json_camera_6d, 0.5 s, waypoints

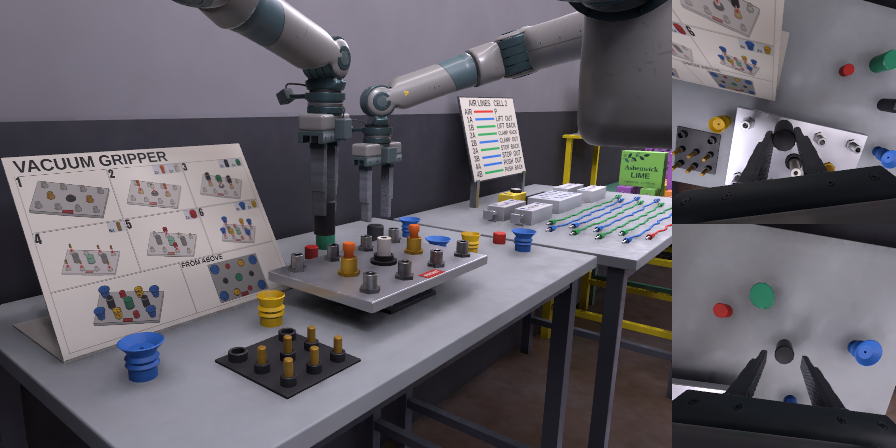R 94 -23 1298, 0 98 21, 68 -16 72, 62. L -21 -32 1005, -1 98 22, 36 -20 91, 38. Base. Camera 340, 0 -98 -21
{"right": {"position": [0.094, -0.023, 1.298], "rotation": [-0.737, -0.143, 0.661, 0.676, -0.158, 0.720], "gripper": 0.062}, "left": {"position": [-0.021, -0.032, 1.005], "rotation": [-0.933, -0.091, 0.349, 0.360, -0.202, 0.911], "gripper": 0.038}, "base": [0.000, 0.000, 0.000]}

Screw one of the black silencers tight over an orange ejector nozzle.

{"right": {"position": [0.094, -0.023, 1.297], "rotation": [-0.737, -0.143, 0.661, 0.676, -0.159, 0.719], "gripper": 0.062}, "left": {"position": [0.021, -0.036, 0.903], "rotation": [-0.990, -0.029, 0.139, 0.142, -0.211, 0.967], "gripper": 0.028}, "base": [0.000, 0.000, 0.000]}
